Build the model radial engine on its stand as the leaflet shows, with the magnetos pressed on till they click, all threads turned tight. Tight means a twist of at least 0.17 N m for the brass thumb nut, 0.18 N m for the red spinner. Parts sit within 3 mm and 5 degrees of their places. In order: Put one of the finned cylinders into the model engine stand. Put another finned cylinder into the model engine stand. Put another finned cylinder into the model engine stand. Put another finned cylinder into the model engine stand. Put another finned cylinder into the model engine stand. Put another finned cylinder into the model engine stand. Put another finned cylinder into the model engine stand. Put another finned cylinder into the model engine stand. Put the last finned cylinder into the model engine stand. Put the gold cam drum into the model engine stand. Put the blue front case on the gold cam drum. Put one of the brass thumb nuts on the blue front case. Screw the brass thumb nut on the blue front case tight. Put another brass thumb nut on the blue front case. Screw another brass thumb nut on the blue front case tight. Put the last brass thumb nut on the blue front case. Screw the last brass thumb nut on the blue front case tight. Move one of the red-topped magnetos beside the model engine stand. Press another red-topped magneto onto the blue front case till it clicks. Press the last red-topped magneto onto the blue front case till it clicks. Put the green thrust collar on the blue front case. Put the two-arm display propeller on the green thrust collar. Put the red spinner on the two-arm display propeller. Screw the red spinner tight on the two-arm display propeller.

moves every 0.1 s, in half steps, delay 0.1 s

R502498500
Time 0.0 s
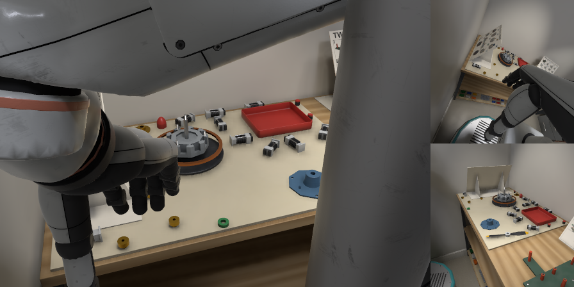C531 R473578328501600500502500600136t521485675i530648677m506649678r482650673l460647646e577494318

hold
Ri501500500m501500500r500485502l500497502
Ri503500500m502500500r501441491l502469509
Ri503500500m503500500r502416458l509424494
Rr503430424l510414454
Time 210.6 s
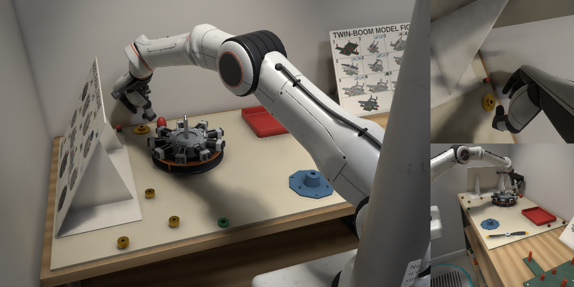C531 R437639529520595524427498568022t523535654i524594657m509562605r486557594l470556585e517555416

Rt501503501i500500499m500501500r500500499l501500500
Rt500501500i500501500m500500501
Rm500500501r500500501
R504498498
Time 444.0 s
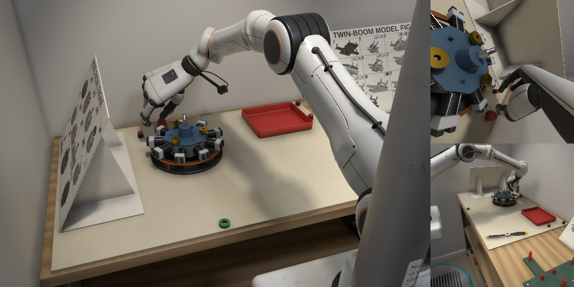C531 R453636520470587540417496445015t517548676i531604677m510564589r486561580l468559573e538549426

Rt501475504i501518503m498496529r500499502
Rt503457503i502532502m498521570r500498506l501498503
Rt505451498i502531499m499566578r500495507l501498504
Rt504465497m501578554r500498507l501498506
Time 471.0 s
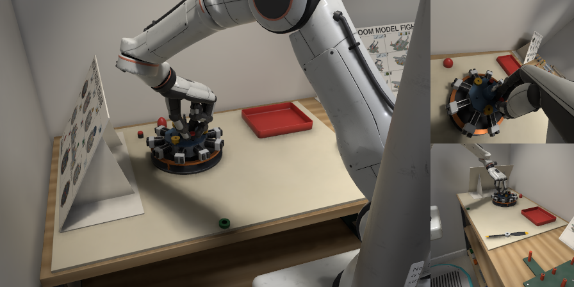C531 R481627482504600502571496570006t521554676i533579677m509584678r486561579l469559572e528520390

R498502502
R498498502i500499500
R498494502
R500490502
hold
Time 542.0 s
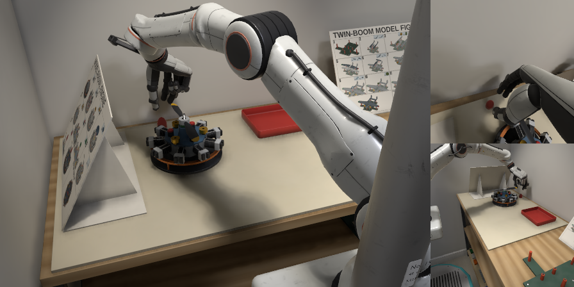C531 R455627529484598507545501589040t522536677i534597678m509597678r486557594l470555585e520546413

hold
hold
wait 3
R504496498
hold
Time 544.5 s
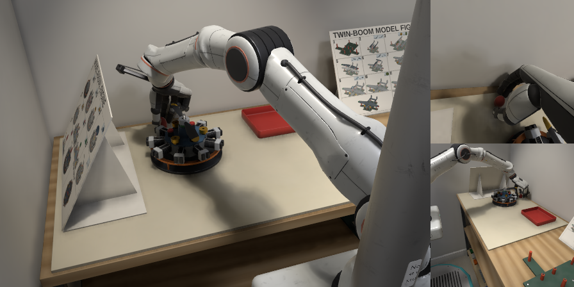C531 R453646533482598505529501596040t522536677i534597678m509597678r486557594l470555585e520553418

hold
Rt500505500i500496500m500495500
Rt500504500i500496500m500495500
Rt500504500i500496500m500495500
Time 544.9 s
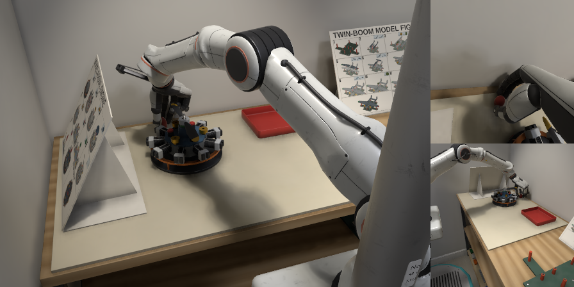C531 R453646533482598505529501596028t521542677i534592678m509591678r486557594l470555585e520553418

Rt500499500i500496500m500499500
Ri500496500m500501500
Rt500505499i499500500m500498499
Rt501513497i499498499m500494498r500501497l500501497
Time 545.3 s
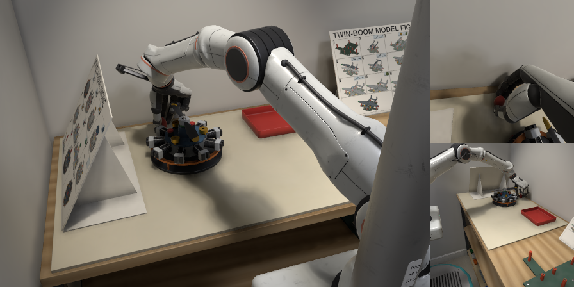C531 R453646533482598505529501596027t521541677i534588678m509590678r486557594l470555585e520553418

R502494498t501513497r500500496l501500496
R502476498t501512497i499495498m499494498r500500496l501501496
R502452498t501512497i499494498m499493498r500500496l501501496
R504428496500498500500t501514496i499493498r500500496l501501496
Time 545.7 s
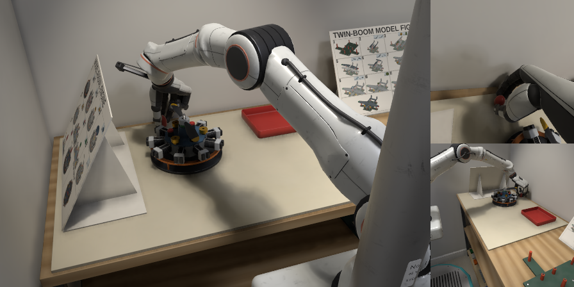C531 R453643533482598505529501596023t521544676i534589678m509589678r486557589l470556581e521552418

R508414490500496500500r500500496
R515400481500490500500t501515496m500493497r499501496l500501497
R522396467500484500500r499501496l500501497
R530402451500478500500t501516496i499492498m500492497r499501496l500501497
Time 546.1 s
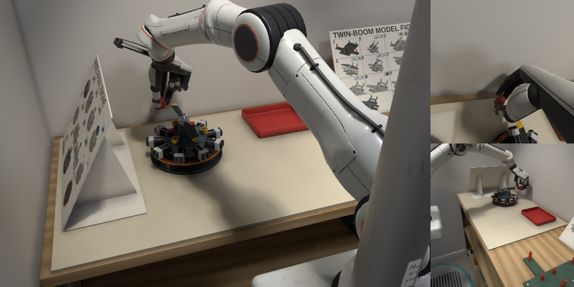C531 R455624530481598504524500597023t521545676i534589678m509589678r486558584l470558576e524543414

R539422438498472500500t501518495m500491497r500501497l500501497
R548442424498464500500
R554460412498458500500r500502498l500501498
R556476409498458500500t501517495m499491496
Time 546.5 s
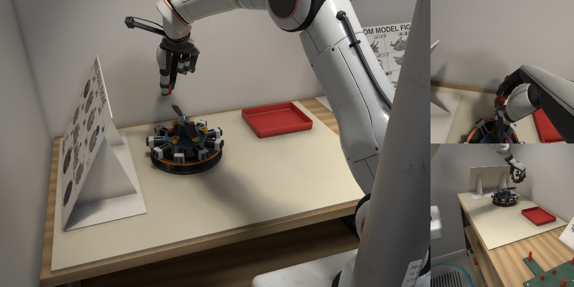C531 R463608515481598500500500600022t521545676i534589678m509589678r486559581l469559573e536523401

R550486414498462500500
R545494426496466500500r499502499
R537498442496472500500
R528506455498478500500
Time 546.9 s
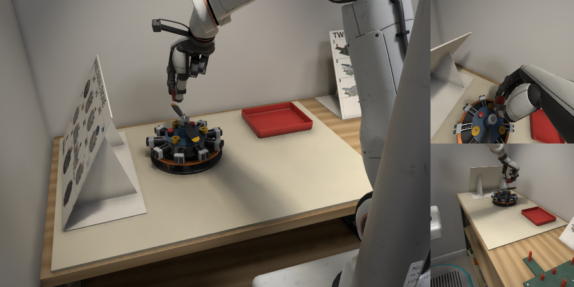C531 R473606498482598495473500596022t521545676i534589678m509588678r486561579l469559572e549510387

R522514463498482502500
R515522477496488502500
R508524490
R502518496
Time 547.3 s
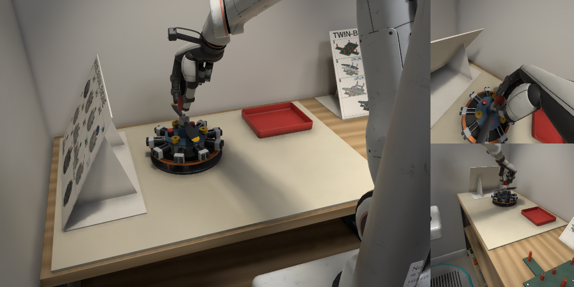C531 R477609491482598492462501593022t521545676i534589678m509588678r485561579l469560572e553508383

hold
hold
hold
R504500498
R504502498500500502500
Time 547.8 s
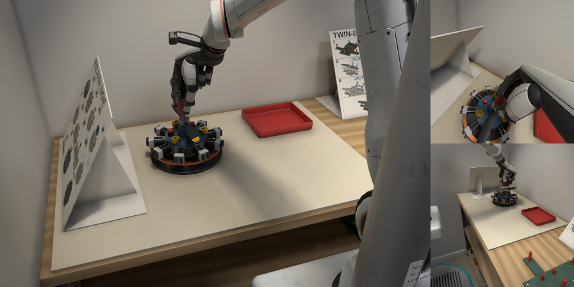C531 R477611491482598491462501593022t521545676i534589678m509588678r485561579l469560572e552508384

R504504498
R502504498
R502506498
R502506498
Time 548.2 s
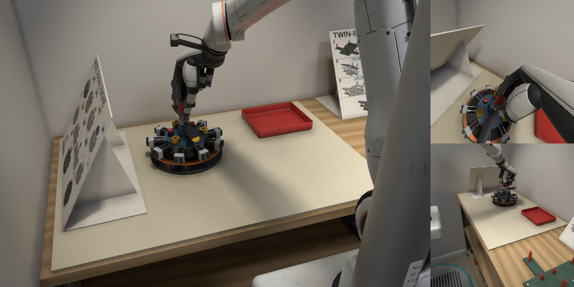C531 R477612491481598491462501593022t521545676i534589678m509588678r485561579l469560572e552508384

R502506498
R502508498
R502510498
R502504498500502500500
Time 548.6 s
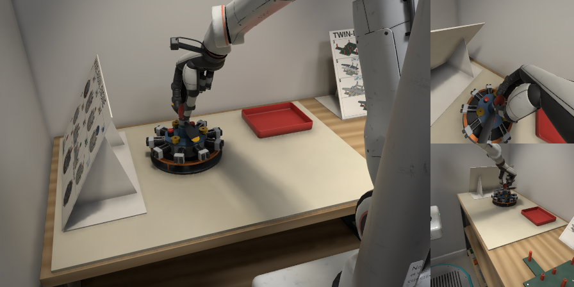C531 R477615490481598491462501593022t521545676i534589678m509588678r485561579l469560572e552508385

R502500498500514500500
R504498496500524500500
R504498496502528500500
R502498496502530500500
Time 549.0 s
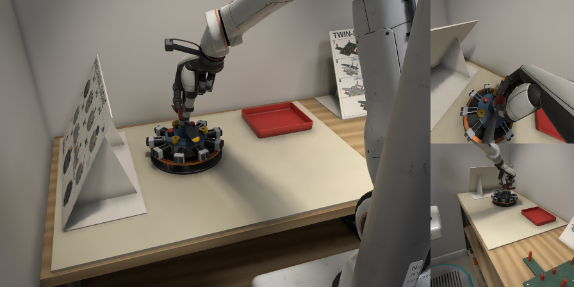C531 R477615490480598493474501597022t521545676i534589678m508588677r485561579l469560572e552508384

R502498496500528500500
hold
R502498500500504498500
hold
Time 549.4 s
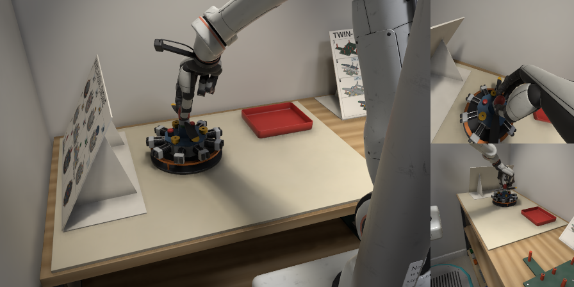C531 R477615490479598497489501599022t521545676i534589678m508588677r485561579l469560572e551508382

hold
Rt500511497i499495498m500495498
Rt500503500i500499500m500499500
Rt500499500i500501500m500501500
R504498498t500499500i500502500m500502500
Rt500499500i500502500m500502500
Rt500498500i500503500m500502500
Rt500493500i500507500m500506500r500499502l500499502
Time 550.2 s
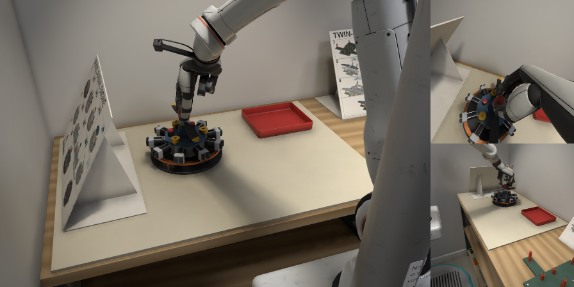C531 R477615490480598497489501599027t521543677i534591678m509590678r485561579l469560572e550508382

Rt500491499i500508500m500508500r501495505l501496504
Rt500493500r500499507l500498506
Rt500497500r500499505l502497506
Ri499500500r499502506l501499508
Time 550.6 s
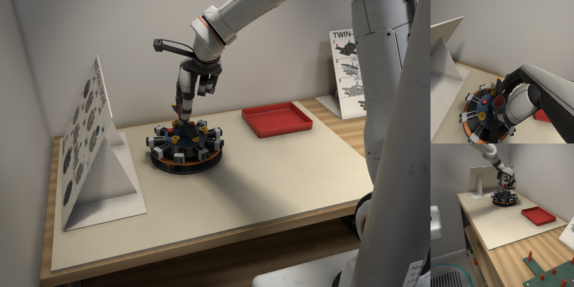C531 R477615490480598497489501599043t521534676i534599678m509598678r486558584l469556576e550508382

Rm500501500r500501505
R502496498500498498500r500500503
R498494500502490490500r500499502
R496490502503482484500r500499502l501500501
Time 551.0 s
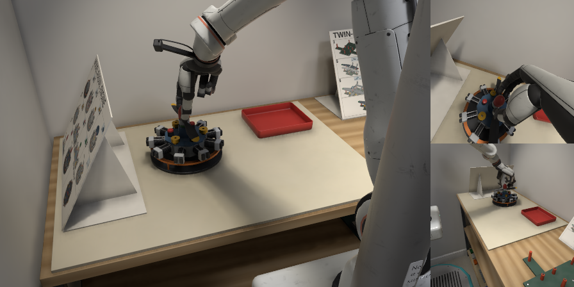C531 R477615490480598497489501599044t521534677i533599678m509599678r486559591l469555584e550508382

R494488502503480480500r500499502
R494488500505478480500
R496490500505482482500r500499501
R500492500503488488500r500499501
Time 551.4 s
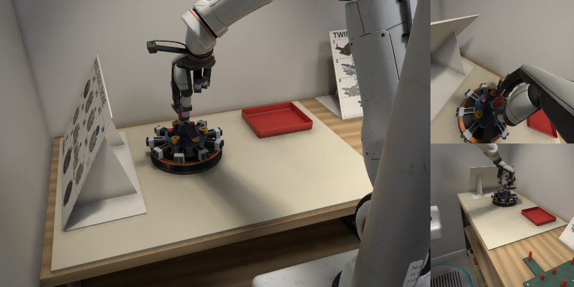C531 R477613491495600498474501597044t521534677i533599678m509599678r486558593l470555585e548509383

R502496498500494494500
hold
hold
R477498511
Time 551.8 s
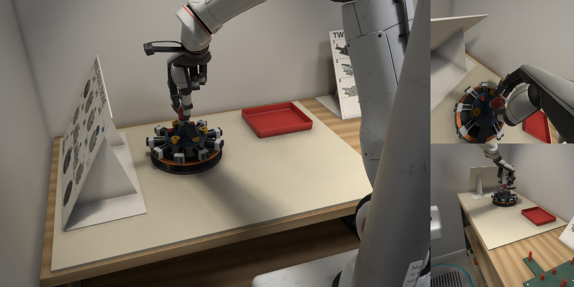C531 R477613491501600499469502595044t521534677i533599678m509599678r486557594l470555585e547509384

R457498526
R460500536
R480498543
R508498546t500506499
